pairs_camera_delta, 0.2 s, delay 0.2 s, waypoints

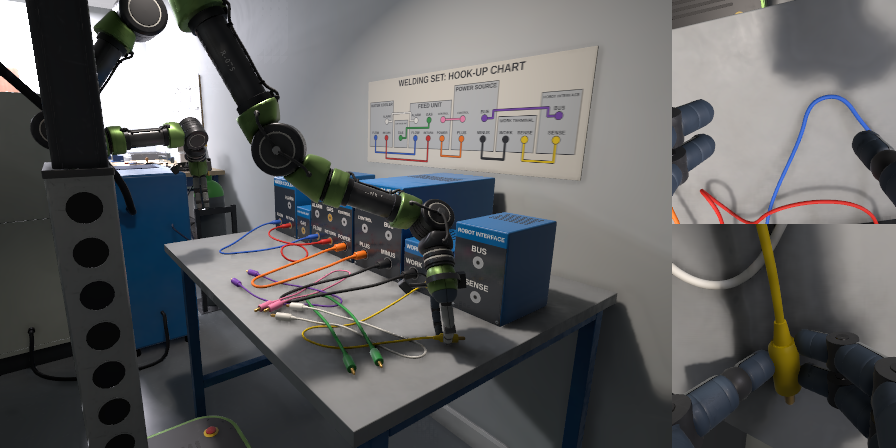R 227 227 822, 14 96 25, 6 -26 96, 11, tips 0 -14 144, 12 14 146, -12 15 146. L -443 -73 1331, 6 97 24, -30 -21 93, 84, tips 0 51 145, 12 -50 146, -12 -50 147. Base. Camera 1230, 0 -97 -22

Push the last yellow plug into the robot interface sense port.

R: position x=+16 y=-64 z=+27 rotation rx=-1.4 ry=-22.5 rz=-6.0 grip=-11 thumb thumb_x=+0 thumb_y=+23 thumb_z=-12 index index_x=+0 index_y=-22 index_z=-10 middle middle_x=+0 middle_y=-20 middle_z=-9 | L: position x=-1 y=+0 z=+0 rotation rx=+0.0 ry=+0.0 rz=+0.0 grip=+1 thumb thumb_x=+0 thumb_y=+1 thumb_z=+0 index index_x=+0 index_y=+0 index_z=+0 middle middle_x=+0 middle_y=-1 middle_z=+0 | base forward=+1 left=-1 turn_left=+0.0
